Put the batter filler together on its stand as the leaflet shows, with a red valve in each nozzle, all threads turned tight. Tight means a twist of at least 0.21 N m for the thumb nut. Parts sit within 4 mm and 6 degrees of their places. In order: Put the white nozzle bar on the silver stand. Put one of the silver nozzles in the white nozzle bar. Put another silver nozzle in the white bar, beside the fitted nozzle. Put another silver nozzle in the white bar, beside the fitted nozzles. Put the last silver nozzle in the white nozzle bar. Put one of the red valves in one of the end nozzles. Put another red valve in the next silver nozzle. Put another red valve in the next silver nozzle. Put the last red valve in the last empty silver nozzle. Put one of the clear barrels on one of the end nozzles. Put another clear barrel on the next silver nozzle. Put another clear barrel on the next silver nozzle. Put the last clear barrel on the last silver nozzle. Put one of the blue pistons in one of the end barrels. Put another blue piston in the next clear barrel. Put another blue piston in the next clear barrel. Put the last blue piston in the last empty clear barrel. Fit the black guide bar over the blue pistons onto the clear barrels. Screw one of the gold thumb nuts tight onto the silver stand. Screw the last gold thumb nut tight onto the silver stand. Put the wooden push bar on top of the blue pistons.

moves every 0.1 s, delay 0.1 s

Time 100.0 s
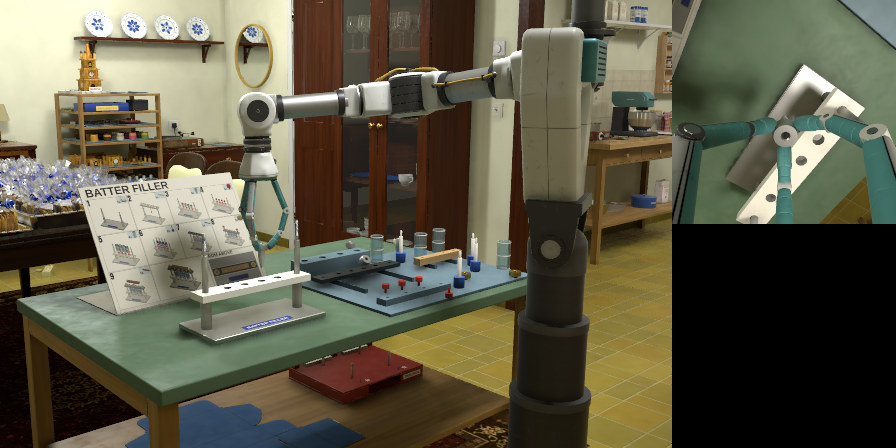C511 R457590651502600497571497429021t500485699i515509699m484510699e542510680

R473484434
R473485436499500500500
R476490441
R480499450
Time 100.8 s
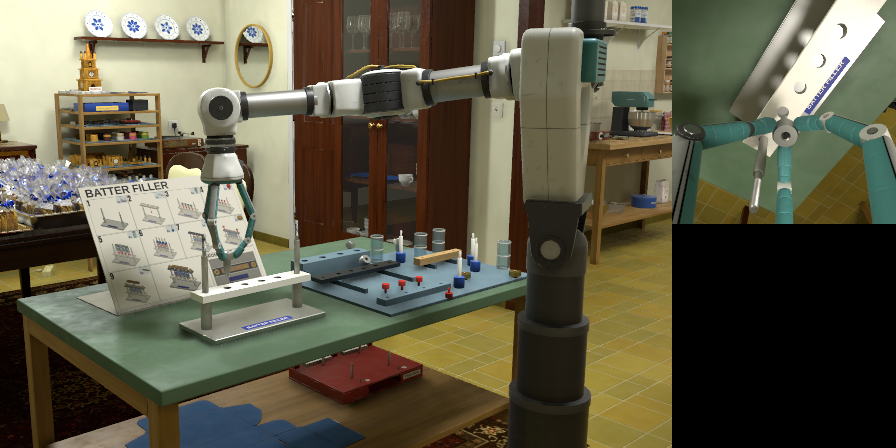C511 R444589620503600496571495429021t500485699i515509699m484510699e525509655

hold
hold
hold
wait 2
R502499499
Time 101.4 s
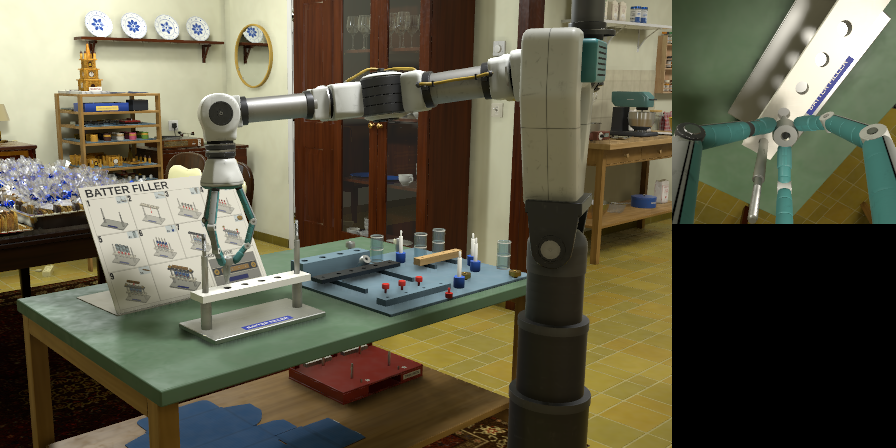C511 R443591620503600496571495429021t500485699i515509699m484510699e525510654

hold
hold
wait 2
R501500499501500500500
R501502499502500500500
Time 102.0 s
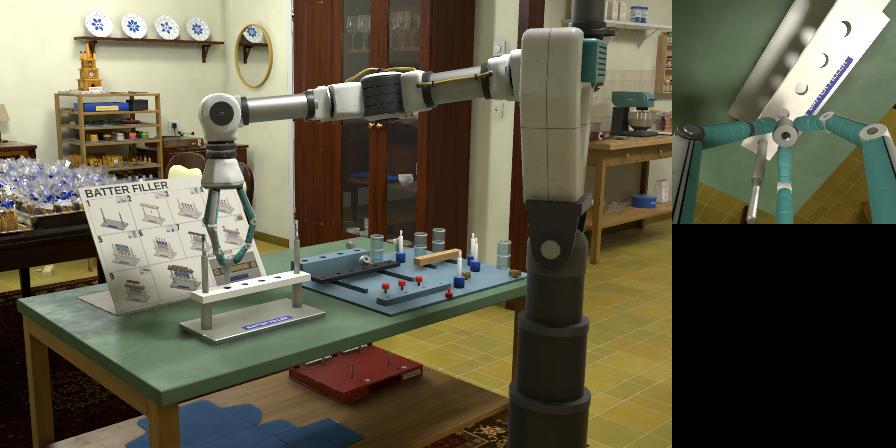C511 R444591620503600496571495429021t500485699i515509699m484510699e525510655

R501505498
R501507498502500500500
R501511498
R500515499
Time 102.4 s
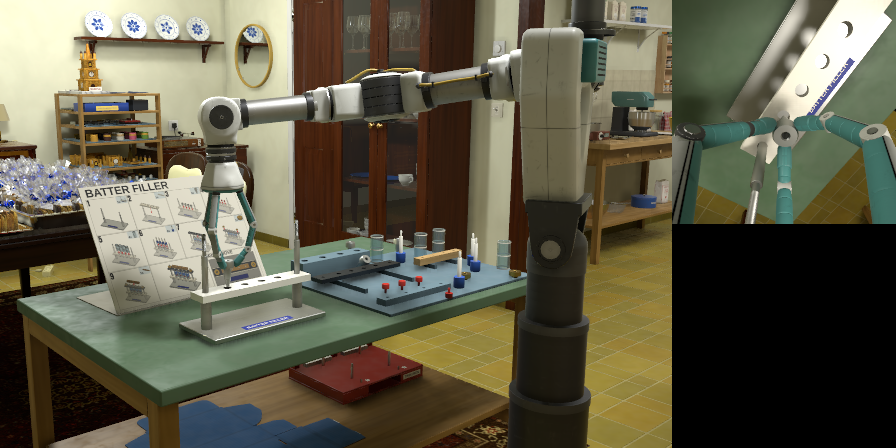C511 R444593620503600498571496429021t500485699i515509699m484510699e525511654

R500520499
R500524498
R501522498
R502517498
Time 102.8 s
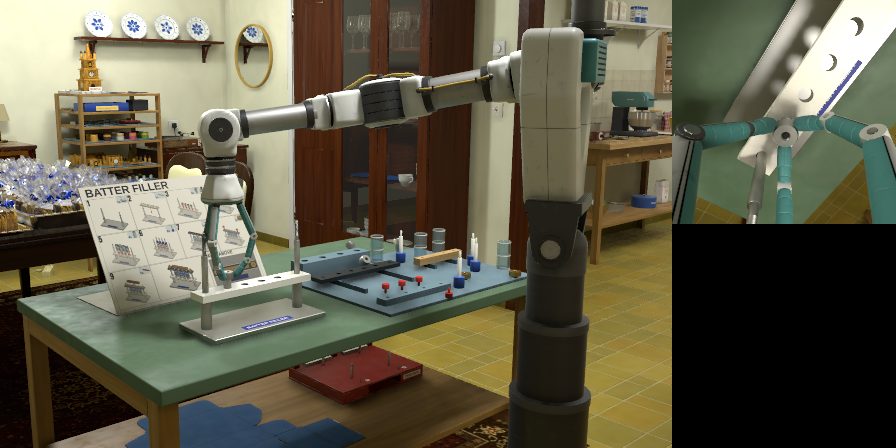C511 R443600620503600498571497429021t500485699i515509699m484510699e525514652

R501510499
hold
hold
Rt500509498
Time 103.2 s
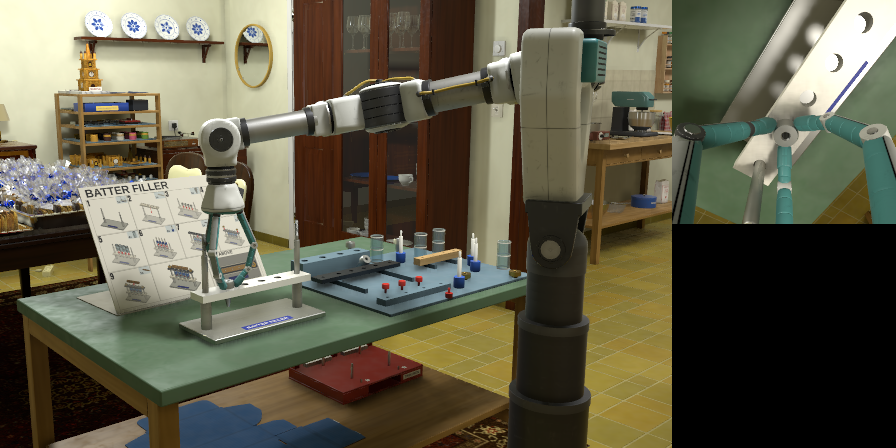C511 R444603620503600498571497429021t500485699i515509699m484510699e525516651

hold
hold
Rt500505499i493496498m507496498
Rt500500499i500500501m500500501
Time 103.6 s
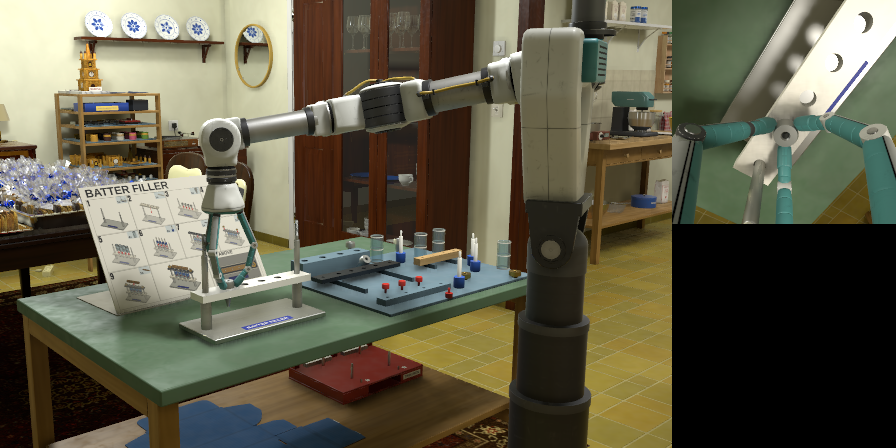C511 R444603620503600498571497429021t500485699i515509699m484510699e525516651

Rt500499500i501500500m499500500
Rt500498500i501500500m499500500
Rt500498500i502501499m498501499
Rt500497500i502501499
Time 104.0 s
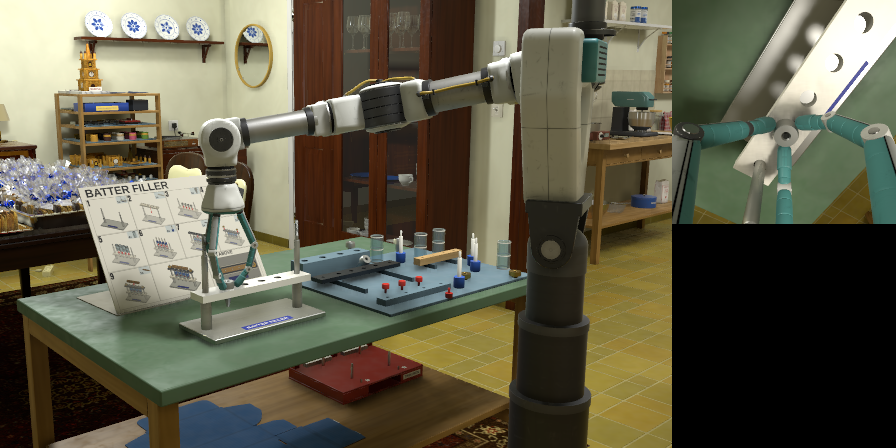C511 R443603620503600498571497429025t500484699i517510700m482511699e525516651

Rt500491501i505503500m495503500
Rt500490501i504502501m496502501
Rt500489501m498501501
Rt500495500i501500500
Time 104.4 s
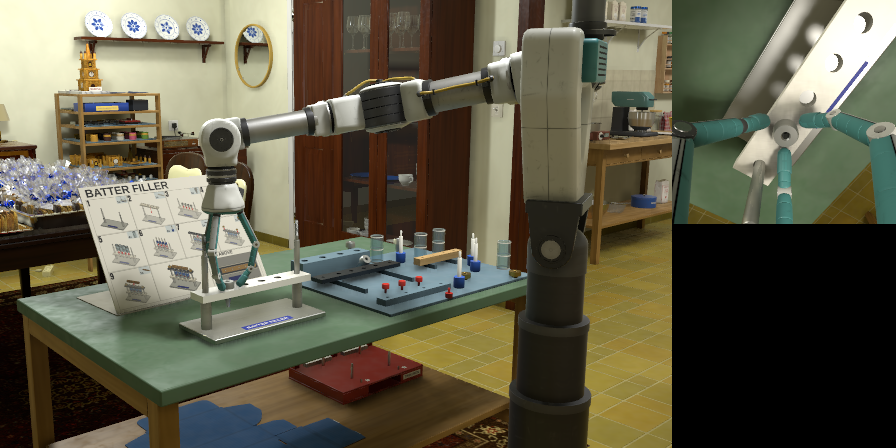C511 R444603620503600498571497429037t500475700i521513700m478513699e525516651

R501495498t500501500
R501487498t500503500m500499500
R502475502t500503500
R504464507
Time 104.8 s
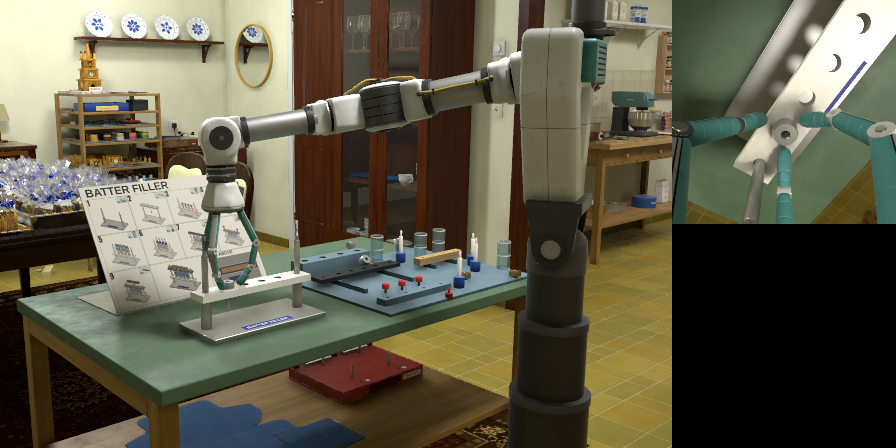C511 R444602620503600498571497429038t500474700i521513699m478513700e525516652

R510463519
R518473535
R524485550
R530495560500500500500
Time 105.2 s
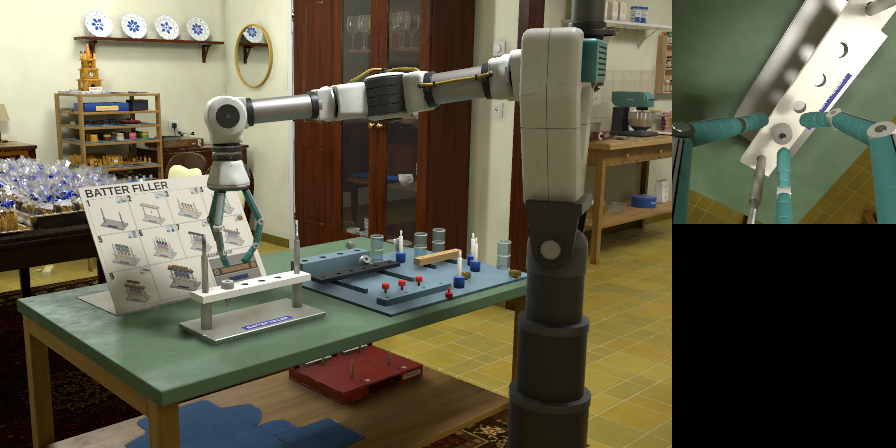C511 R447592627502600499571497429037t500475700i521513699m478512699e527511659

R532500565
R533502566
R533503567500500500500
R532503567
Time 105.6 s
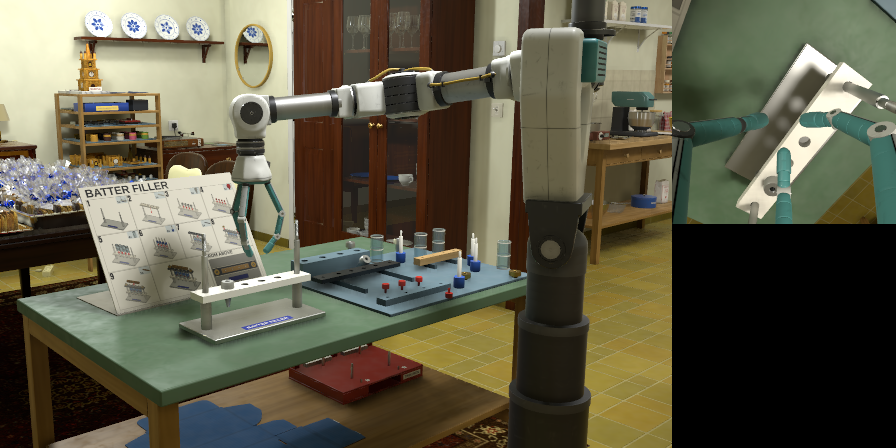C511 R456592648502600499571498429037t500475700i521513699m478512699e538510676

R532503567
R532503567501500500500
R533503567
R533503568
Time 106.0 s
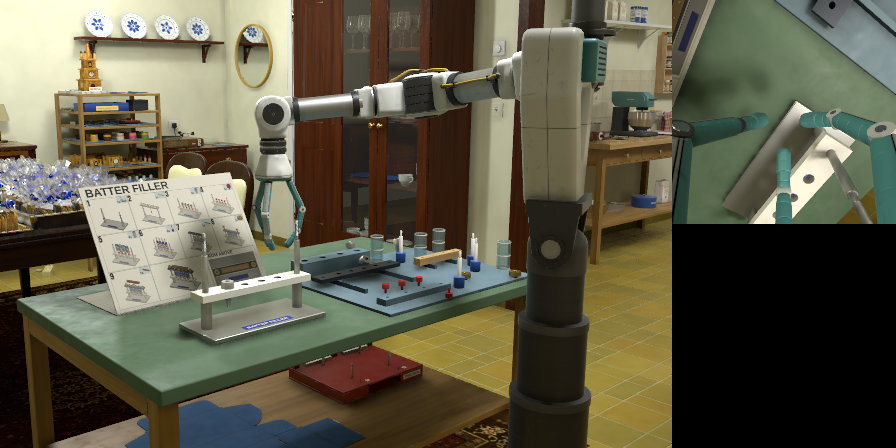C511 R466593670502600499571498429037t500475700i521513699m478512699e550510689

R533503568
R532503567
R532503567
R532503567
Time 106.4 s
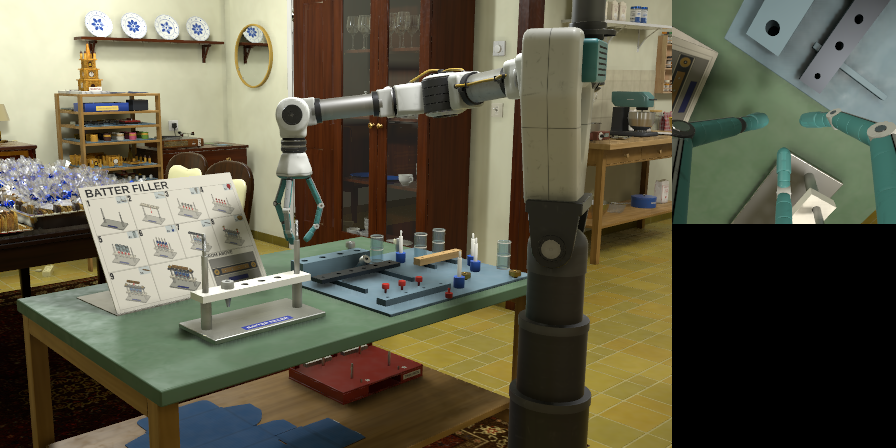C511 R476595691502600499571498429037t500475700i521513699m478512699e562510698

R533503568500500501500
R533503568
R533503568
R532502567
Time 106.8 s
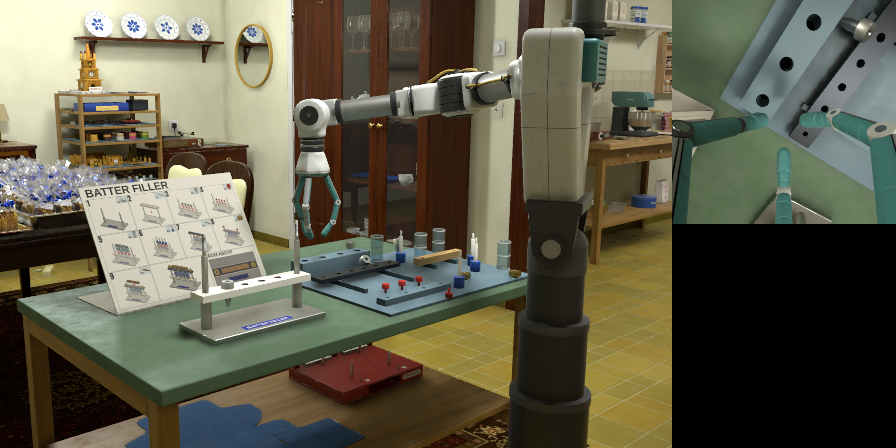C511 R486596713501600498571498429037t500475700i521513699m478512699e573510703

R532502567501500500500
R533502567
R533503567
R533503567
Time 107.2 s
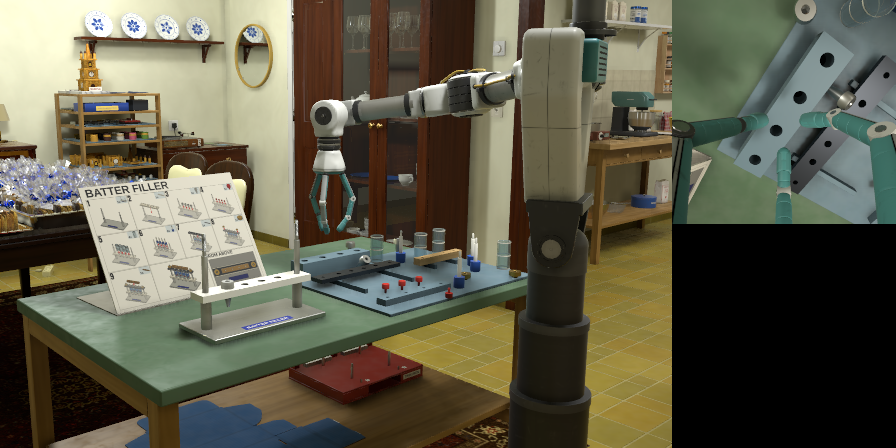C511 R496597735501600498571498429037t500475700i521513699m478512699e579510706

R531505564501500501500
R529510559
R523516545
R515522527
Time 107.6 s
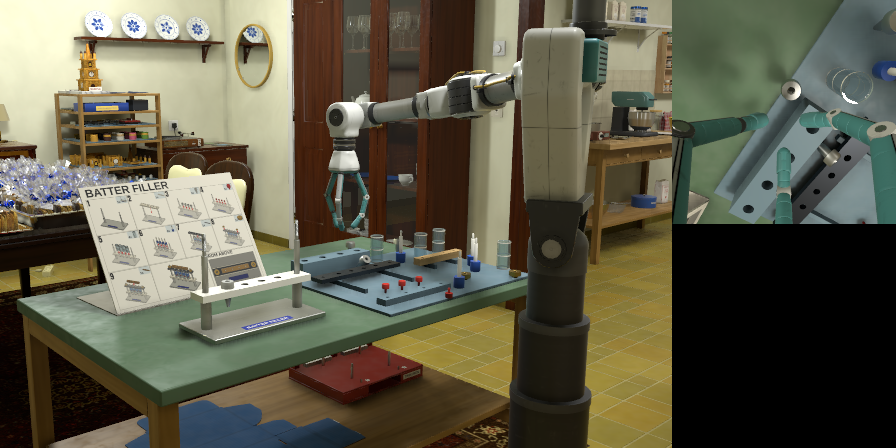C511 R506600756500600498571498429037t500475700i521513699m478512699e579511706

R507520511
R503514502
hold
hold
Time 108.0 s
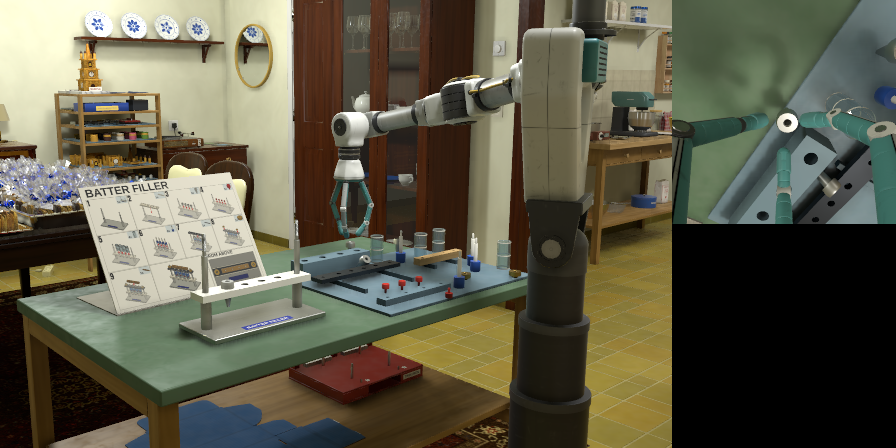C511 R508606761500600499571499429037t500475700i521513699m478512699e575514703

hold
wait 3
R502497496
R502496496
hold
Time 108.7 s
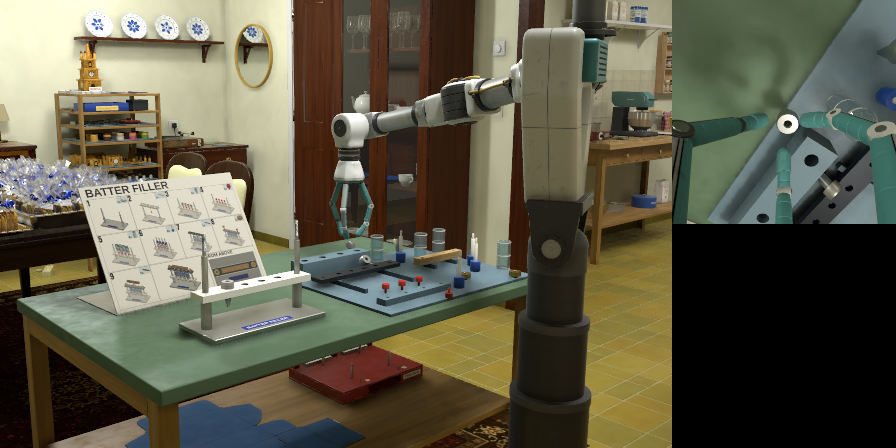C511 R508607761500600499571499429037t500475700i521513699m478512699e575515703

hold
hold
R501498497
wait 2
R503505497
R504512497
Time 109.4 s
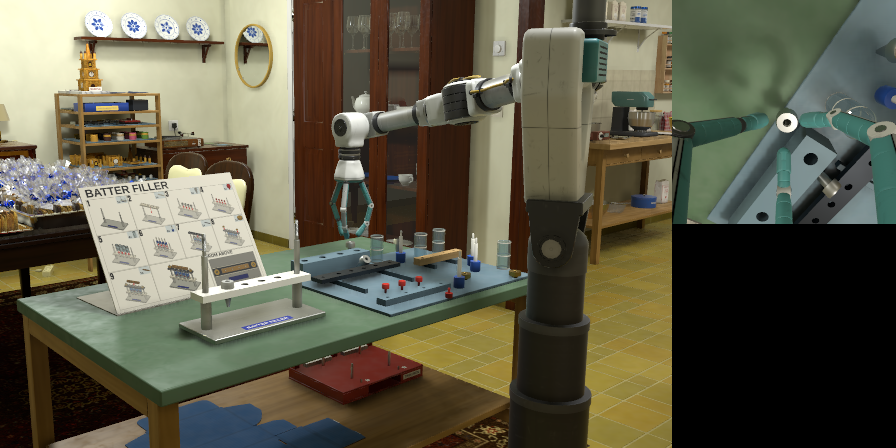C511 R508606761500600499571499429037t500475700i521513699m478512699e575515704

R505517498
R504518498
R502513497
R502506497
